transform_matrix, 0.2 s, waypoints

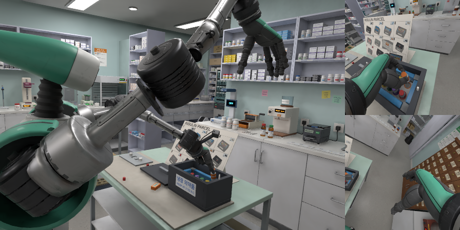R 568 -135 556, 0 0 -100, 100 0 0, 96, tips 15 -12 123, 21 106 124, 4 106 125, -13 107 122, -28 104 102. L 633 156 150, 46 -15 -88, -48 -87 -10, 5, tips 15 -34 124, 16 -62 125, 7 -45 63, -10 -42 56, -22 -42 51. Base. Camera 96 -665 523, 38 91 -15, 93 -38 4
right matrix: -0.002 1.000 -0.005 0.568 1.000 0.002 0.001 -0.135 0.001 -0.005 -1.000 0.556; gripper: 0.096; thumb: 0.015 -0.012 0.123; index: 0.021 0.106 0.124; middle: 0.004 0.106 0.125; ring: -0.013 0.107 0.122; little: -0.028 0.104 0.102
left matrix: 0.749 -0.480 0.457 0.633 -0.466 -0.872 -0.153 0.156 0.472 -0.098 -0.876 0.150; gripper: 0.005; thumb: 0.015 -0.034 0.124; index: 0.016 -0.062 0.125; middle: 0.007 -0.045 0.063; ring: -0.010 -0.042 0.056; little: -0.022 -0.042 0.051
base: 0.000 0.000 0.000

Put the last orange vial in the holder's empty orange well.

left matrix: 0.748 -0.480 0.459 0.632 -0.465 -0.872 -0.154 0.156 0.474 -0.098 -0.875 0.149; gripper: 0.000; thumb: 0.017 -0.044 0.121; index: 0.017 -0.052 0.122; ring: -0.010 -0.044 0.055; little: -0.021 -0.041 0.051
